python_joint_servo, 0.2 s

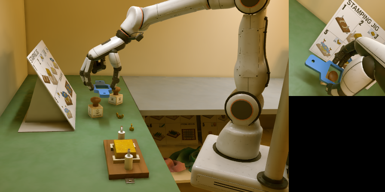R joints 5 -1 111 19 52 -71, 593 57 141, 1 -1 -100, 83 56 1, 62, tips 21 22 177, 34 105 178, 9 105 178, -15 61 79, -31 60 72. Torso joints 416. Base. Camera 39 1063 467, 33 -89 -30, -93 -37 7
arm.servo_j([0.081, -0.020, 1.929, 0.327, 0.902, -1.239])
arm.gripper.move(0.062)
arm.move_thumb(0.021, 0.022, 0.177)
arm.move_index(0.034, 0.105, 0.178)
arm.move_middle(0.009, 0.105, 0.178)
arm.move_ring(-0.015, 0.061, 0.079)
arm.move_little(-0.031, 0.060, 0.072)
torso.move(0.416)
base.move(0.000, 0.000, 0.000)

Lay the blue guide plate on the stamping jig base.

arm.servo_j([-0.012, -0.113, 2.022, 0.294, 0.850, -1.114])
arm.gripper.move(0.047)
arm.move_thumb(0.023, 0.049, 0.172)
arm.move_index(0.033, 0.093, 0.176)
arm.move_middle(0.008, 0.092, 0.175)
arm.move_ring(-0.015, 0.062, 0.079)
arm.move_little(-0.031, 0.059, 0.072)
base.move(0.000, 0.000, -0.001)
